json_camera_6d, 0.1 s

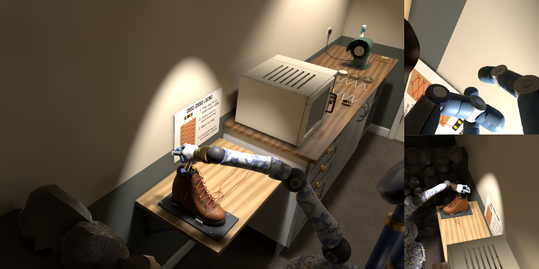R -119 89 1611, -69 2 73, -29 -93 -24, 23, tips 0 23 104, 15 8 147, -15 8 147. Base. Camera 2038, 5 -84 -54
{"arm": {"position": [-0.119, 0.089, 1.611], "rotation": [-0.668, 0.375, -0.643, -0.288, -0.927, -0.241], "gripper": 0.023, "thumb": [0.000, 0.023, 0.104], "index": [0.015, 0.008, 0.147], "middle": [-0.015, 0.008, 0.147]}, "base": [0.000, 0.000, 0.000]}

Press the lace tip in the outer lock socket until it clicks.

{"arm": {"position": [-0.120, 0.089, 1.610], "rotation": [-0.667, 0.375, -0.644, -0.288, -0.927, -0.242], "gripper": 0.023, "thumb": [0.000, 0.024, 0.103], "index": [0.015, 0.008, 0.147], "middle": [-0.014, 0.008, 0.147]}, "base": [0.000, 0.000, 0.000]}
